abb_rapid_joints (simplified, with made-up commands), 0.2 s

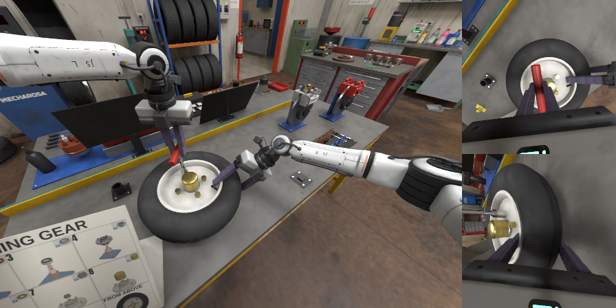R joints 73 29 -92 77 -61 51 24, 497 18 877, -9 70 -71, 9 -71 -70, 94. L joints 115 29 -114 84 -69 81 47, 525 171 1031, 3 1 -100, -3 -100 -1, 21. Torso joints 392. Base. Head 0 43. Camera 153 0 1367, 73 0 -68, 0 -100 0
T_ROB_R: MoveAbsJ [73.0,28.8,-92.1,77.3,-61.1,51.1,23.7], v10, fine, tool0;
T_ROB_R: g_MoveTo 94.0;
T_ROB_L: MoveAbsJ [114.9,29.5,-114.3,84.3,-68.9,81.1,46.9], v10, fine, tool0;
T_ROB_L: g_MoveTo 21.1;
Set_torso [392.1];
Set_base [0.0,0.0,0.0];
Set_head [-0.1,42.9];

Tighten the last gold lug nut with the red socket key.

T_ROB_R: MoveAbsJ [73.1,28.9,-92.1,77.4,-61.1,51.1,23.8], v10, fine, tool0;
T_ROB_R: g_MoveTo 84.1;
T_ROB_L: MoveAbsJ [114.4,30.0,-112.9,84.9,-70.4,81.7,21.2], v30, fine, tool0;
T_ROB_L: g_MoveTo 0.0;
Set_torso [391.0];
